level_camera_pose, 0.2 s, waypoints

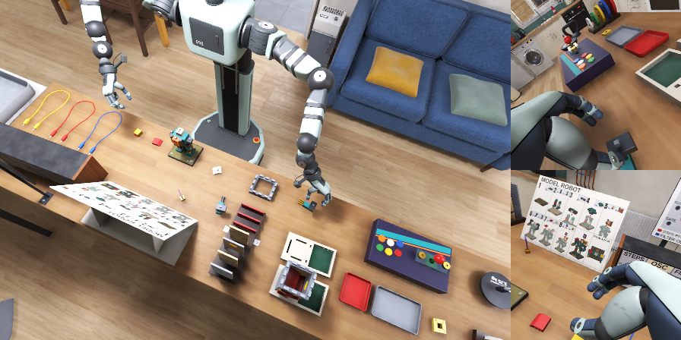R -469 950 767, 53 82 -22, -40 1 -92, 36, tips 13 15 105, 19 64 105, 5 63 106, -8 34 55. L 301 1047 398, -10 95 -29, -94 0 34, 47, tips 13 -10 105, 20 -69 105, 5 -69 105, -8 -34 56. Base. Camera 1154, 5 89 45, 100 -6 0
R383738442553582478460501408036t500500500i500500500m500500500r500500500 L575762350490595471406500534047t500500500i500500500m500500500r500500500 B500500500

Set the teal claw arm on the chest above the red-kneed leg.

Ri500501500 L575763349490595471406500534047i500499500
